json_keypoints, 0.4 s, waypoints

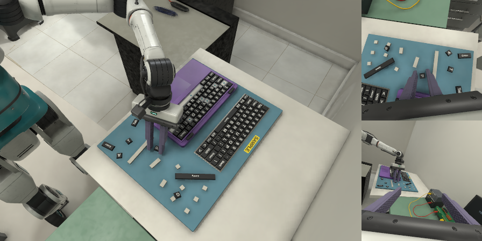R 432 -206 1117, 54 82 -19, 83 -48 29, 128. L 487 266 884, 10 -32 -94, -95 -30 0, 27. Base. Camera 747 79 1559, -33 39 -86, 79 62 -2
{"right": {"points": [366.5, -303.7, 1139.6, 370.6, -169.9, 1095.3, 492.9, -241.3, 1138.5]}, "left": {"points": [474.6, 303.5, 997.2, 464.1, 258.6, 883.9, 508.9, 272.6, 884.0]}, "base": [0.0, 0.0, 0.000]}

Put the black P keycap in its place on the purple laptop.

{"left": {"points": [474.1, 303.6, 992.1, 469.8, 260.5, 878.9, 502.3, 270.7, 878.9]}, "base": [0.1, 0.0, 0.000]}
